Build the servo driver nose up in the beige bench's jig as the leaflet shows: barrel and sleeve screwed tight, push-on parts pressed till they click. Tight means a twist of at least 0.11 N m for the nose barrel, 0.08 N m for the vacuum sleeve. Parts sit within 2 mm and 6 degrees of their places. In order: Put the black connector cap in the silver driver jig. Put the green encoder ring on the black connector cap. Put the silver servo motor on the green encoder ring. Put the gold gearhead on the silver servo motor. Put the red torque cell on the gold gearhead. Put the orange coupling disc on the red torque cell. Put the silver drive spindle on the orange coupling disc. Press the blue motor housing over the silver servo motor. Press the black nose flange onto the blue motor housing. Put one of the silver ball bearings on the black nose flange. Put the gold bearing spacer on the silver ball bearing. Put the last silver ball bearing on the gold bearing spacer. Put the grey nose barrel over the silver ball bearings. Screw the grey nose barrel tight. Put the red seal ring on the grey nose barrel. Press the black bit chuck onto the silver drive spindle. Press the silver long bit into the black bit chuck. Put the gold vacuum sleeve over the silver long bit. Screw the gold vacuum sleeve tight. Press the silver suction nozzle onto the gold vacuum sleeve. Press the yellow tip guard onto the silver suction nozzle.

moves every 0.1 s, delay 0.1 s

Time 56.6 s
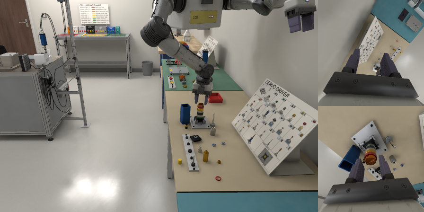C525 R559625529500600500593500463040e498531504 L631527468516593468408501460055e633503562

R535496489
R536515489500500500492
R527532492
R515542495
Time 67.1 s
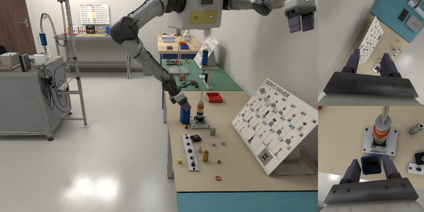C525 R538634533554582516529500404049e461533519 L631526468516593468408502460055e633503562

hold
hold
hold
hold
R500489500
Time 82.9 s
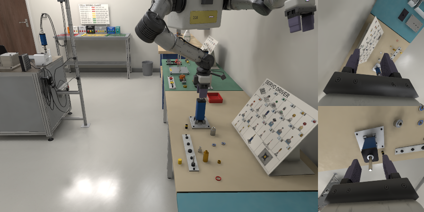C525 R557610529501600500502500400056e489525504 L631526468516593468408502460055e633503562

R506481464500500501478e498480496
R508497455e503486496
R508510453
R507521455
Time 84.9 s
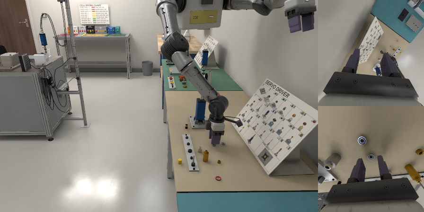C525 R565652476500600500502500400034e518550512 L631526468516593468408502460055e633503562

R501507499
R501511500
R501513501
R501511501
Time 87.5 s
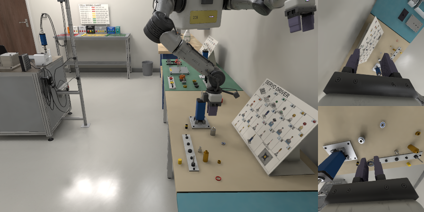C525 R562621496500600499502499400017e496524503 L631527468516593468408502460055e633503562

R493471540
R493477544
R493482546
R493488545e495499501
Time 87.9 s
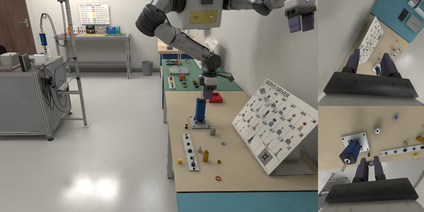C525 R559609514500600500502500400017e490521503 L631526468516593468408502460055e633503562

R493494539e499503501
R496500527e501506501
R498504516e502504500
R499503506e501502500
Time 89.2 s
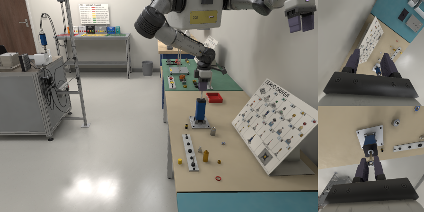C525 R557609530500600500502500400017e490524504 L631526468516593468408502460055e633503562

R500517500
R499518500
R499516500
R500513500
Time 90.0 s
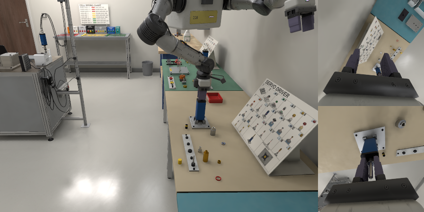C525 R557620530500600500502500400017e492530505 L631526468516593468408502460055e633503562

hold
R500500500
hold
hold
hold
R500500500500500500513
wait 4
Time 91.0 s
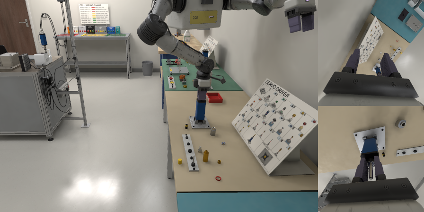C525 R557620530500600500502500400028e492530505 L631526468516593468408502460055e633503562

hold
hold
hold
R500490500
R500478500
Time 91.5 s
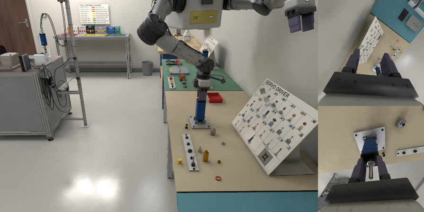C525 R557619530500600500502500400030e492529505 L631527468516593468408502460055e633503562

R500464497
R501456491
R502467473
R504484457e494479497
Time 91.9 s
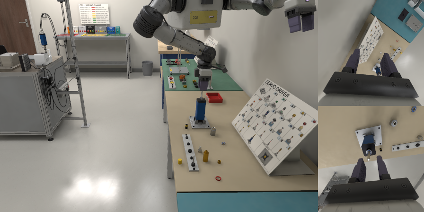C525 R557603524500600500502500400030e487520503 L631526468516593468408502460055e633503562

R505498449
R506505447
R505509446
R505509447
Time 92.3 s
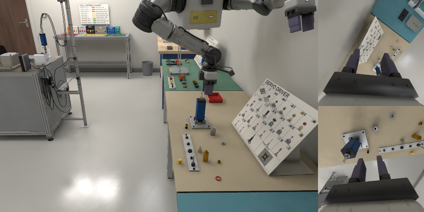C525 R559604502500600501502501400030e489517503 L631526468516593468408502460055e633503562

R505509446e515502497
R505510446e518503497
R505510446
R505509448
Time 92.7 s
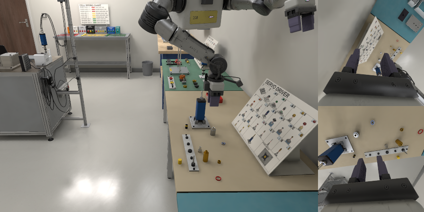C525 R562608478500600501502501400030e496519501 L631526468516593468408502460055e633503562

R505510447
R505509447
R504509451
R504509456
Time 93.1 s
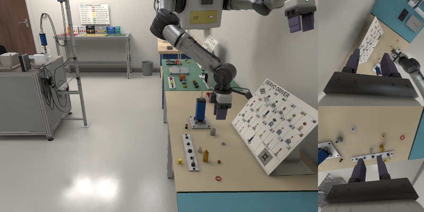C525 R564612455500600501502501400030e510527502 L631526468516593468408502460055e633503562

R503507468
R502504480
R500502490
R501501497
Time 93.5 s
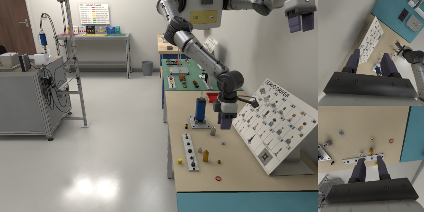C525 R565614445500600500502500400030e522532505 L631526468516593468408502460055e633503562

hold
hold
hold
R500503499 L500503500
R500509499e501507500 L500509500e500509500
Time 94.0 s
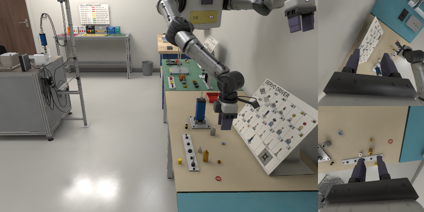C525 R565614445500600500502500400030e523533505 L631527468516593468408502460055e633504562

R500516501e499513499 L500515500e500516500
R499521501e499520500 L500521501e500521500
R500524500e503524502 L500525500e501523500
R501525500e504524502 L501525500e501523500
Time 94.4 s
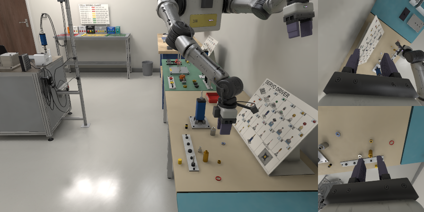C525 R565621445500600500502500400030e523538505 L631533468516593468408502460055e633510562

R500523500e502522501 L500523500e500522500
R500521500e500521500 L499521500e500521500
R500521500e499520500 L499520500e500520500
R500520500e499520499 L501520500e500520500
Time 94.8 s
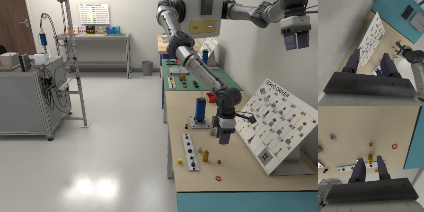C525 R565632445500600500502500400030e524551505 L631545468516593468408502460055e633522562

R500521500e499521500 L501521500e500522500
R500522500e500522500 L500522500e500522500
R500522500e500522500 L499521500e500522500
R500521500e499522500 L500521500e500522500
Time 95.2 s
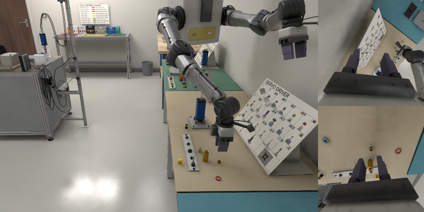C525 R565642445500600500502500400030e524560505 L631554468516593468408502460055e633532562

R500520500e499520500 L500520500e500521500
R500519500e499519499 L500519500e500519500
R500514500e496516498 L500515500e499516500
R500508500e496509498 L501508500e499510500
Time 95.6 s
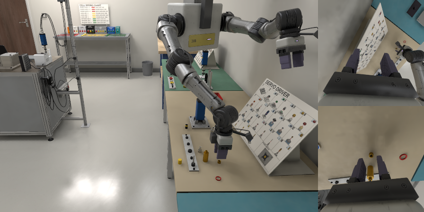C525 R565651445500600500502500400030e523569505 L631563468516593468408502460055e633540562

hold
hold
hold
hold
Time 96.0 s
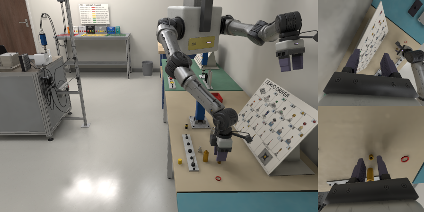C525 R565652445500600500502500400030e522569505 L631564468516593468408502460055e633541562

hold
R500504500
R500507500
R500511500500500499500 L500501500
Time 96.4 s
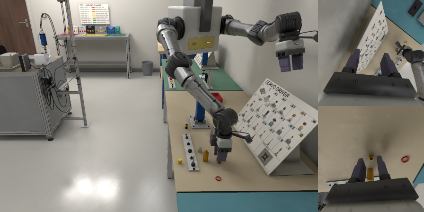C525 R565653445500600500502500400030e523570505 L631564468516593468408502460055e633541562

R499513500
R499512501
R500507500
hold
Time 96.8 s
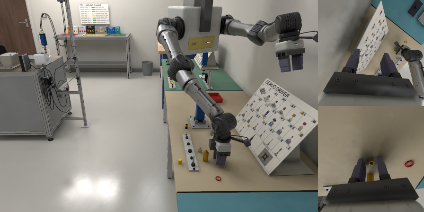C525 R564658445501600500502500400030e526574507 L631564468516593468408502460055e633541562

hold
hold
R500500500500500500469
hold
hold
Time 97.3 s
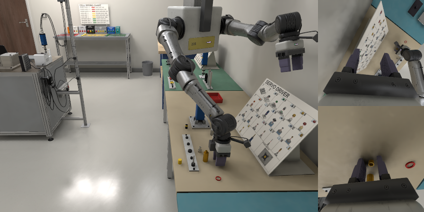C525 R564658445501600500502500400030e527574507 L631564468516593468408502460055e633541562

hold
hold
hold
hold
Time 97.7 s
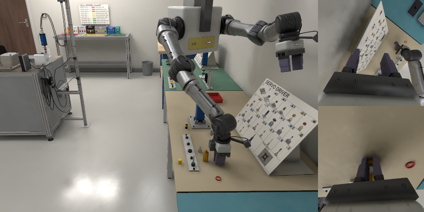C525 R565658445501600500502500400012e527574507 L631564468516593468408502460055e633541562

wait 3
R500492504
R499483510
R497478520
R496478530
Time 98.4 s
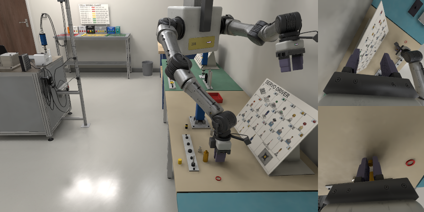C525 R564653448500600499502499400012e515567503 L631564468516593468408502460055e633541562

R496478537e462471492
R496475542
R496471545
R495471547
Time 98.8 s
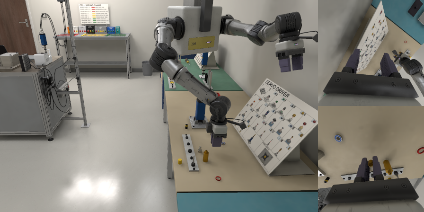C525 R563643465501600499502499400012e499555501 L631564468516593468408502460055e633541562

R495471548
R495471548
R495471547e479482503
R495471546e483483503
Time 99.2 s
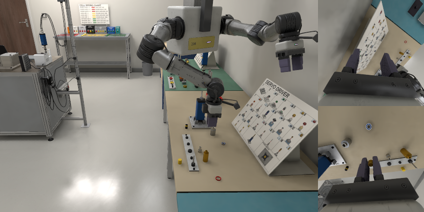C525 R561630485501600499502499400012e487547502 L631564468516593468408502460055e633541562

R496471547e485485503
R496471548e487487503
R496471547e491487502
R496471546
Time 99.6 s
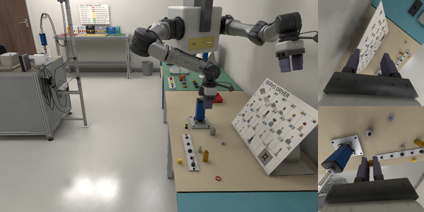C525 R559617506501600499502499400012e482541503 L631564468516593468408502460055e633541562

R495473546 L500500500
R495476545
R497485538
R499499523
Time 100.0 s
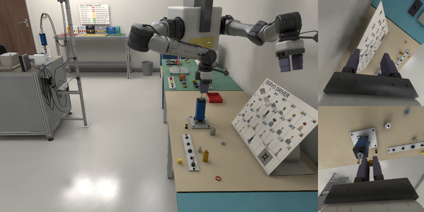C525 R557606526501600500502500400012e481538504 L631564468516593468408502460055e632541562

R499507510
hold
R500501501
hold
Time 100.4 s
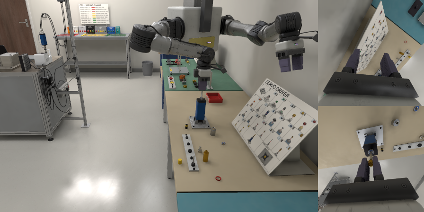C525 R556607530501600500502500400012e482539503 L631564468516593468408502460055e632541562

hold
hold
R500503500
R500506500
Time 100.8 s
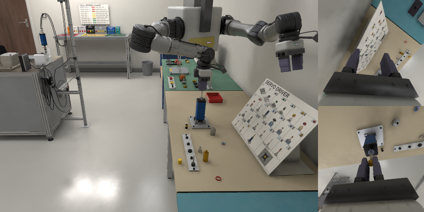C525 R556608530501600500502500400012e482539503 L631564468516593468408502460055e632541562

R500510500
R500513500
R500516500e506504499
R500516500e504505499
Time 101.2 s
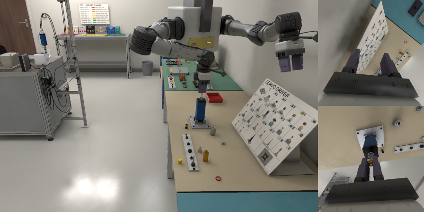C525 R556613530500600500502500400012e483542503 L631564468516593468408502460055e633541562

R500514499
R500512500
R500508500
R500504500
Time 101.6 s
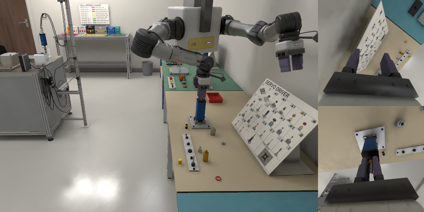C525 R556619530501600500502500400012e484545503 L631564468516593468408502460055e632541562

hold
hold
R500500500
hold
hold
hold
R500500500500500500513
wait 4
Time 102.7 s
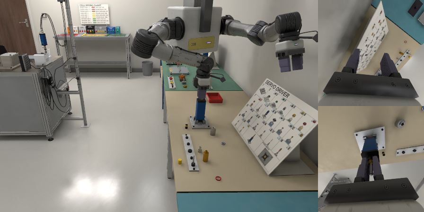C525 R557619530501600500502500400014e484545503 L631564468516593468408502460055e632541562

hold
hold
hold
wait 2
R500490500
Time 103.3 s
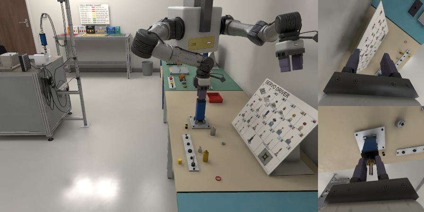C525 R557619530501600500502500400025e484545503 L631564468516593468408502460055e632541562

R500479499500500501508
R501465496
R504460490
R510483477
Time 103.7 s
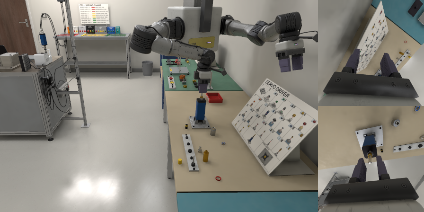C525 R557605528500600500502500400033e482538503 L631564468516593468408502460055e633541562

R515513465e509502497
R517531461e514511495
R516535461e518516496
R515537461e518518496
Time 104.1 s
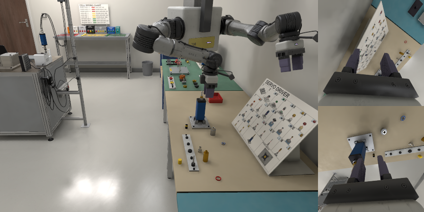C525 R564615512500600501502501400033e488541502 L631564468516593468408502460055e633541562

R516537461e520516496
R516538462
R516537462
R516538461
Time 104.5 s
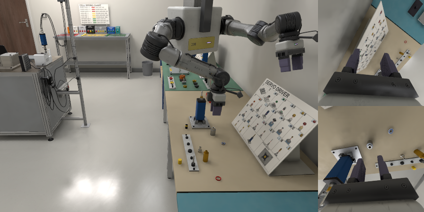C525 R571631495499600501502501400033e498549500 L631564468516593468408502460055e632541562

R516537463
R514538468
R511537474e526522503
R506530484
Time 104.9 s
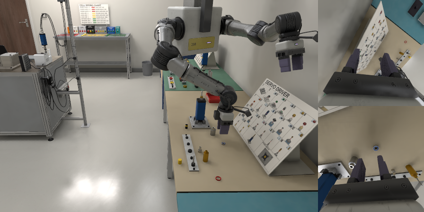C525 R577647481500600501502501400033e509560501 L631564468516593468408502460055e632541562

R502520493
R500511498
hold
hold
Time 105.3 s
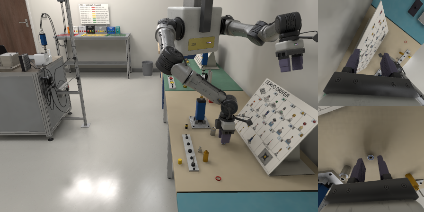C525 R578652479500600500502500400033e512563502 L631564468516593468408502460055e632541562

hold
R500503501
R500507501
R500511501
R500513500
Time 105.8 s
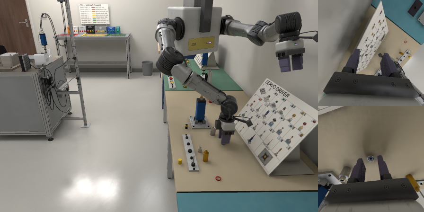C525 R578654479500600500502500400033e513565502 L631564468516593468408502460055e632541562

R501510500
R501506500
R500503500
hold
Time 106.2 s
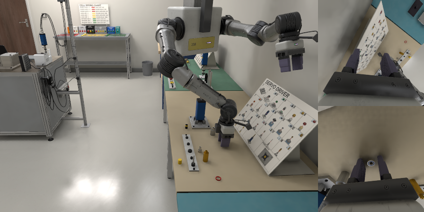C525 R578658479500600500502500400033e514567503 L631564468516593468408502460055e632541562

hold
R500500500500500500466
hold
hold
hold
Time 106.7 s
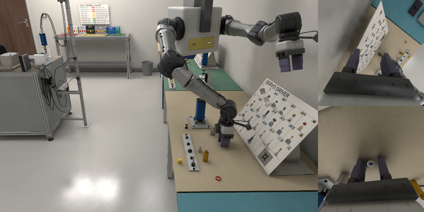C525 R578658479500600500502500400025e514567503 L631564468516593468408502460055e632541562

hold
hold
hold
hold
R500491500
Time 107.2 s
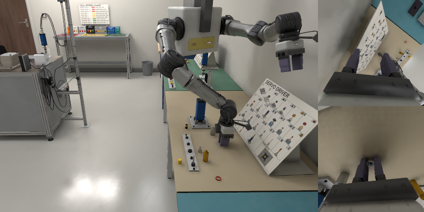C525 R578658479500600500502500400018e514567503 L631564468516593468408502460055e632541562

R500480500
R499466501e490476494
R497455505
R494453513
